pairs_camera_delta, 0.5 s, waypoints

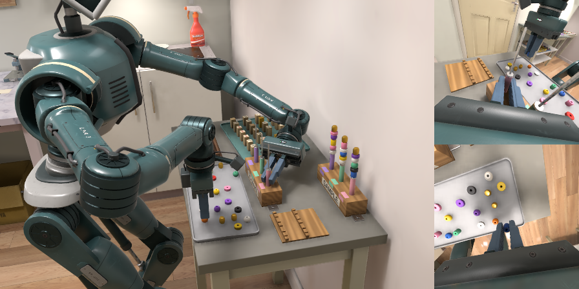R -30 155 1034, 6 88 47, 7 47 -88, 13. L 132 85 1132, -45 71 -55, -86 -19 47, 11. Base. Camera 1478, -6 -88 -47

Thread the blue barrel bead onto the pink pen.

R: position x=+70 y=-102 z=+18 rotation rx=-0.1 ry=+4.2 rz=+2.7 grip=-5 | L: position x=+0 y=+0 z=+0 grip=-11 | base forward=+0 left=+0 turn_left=+0.0
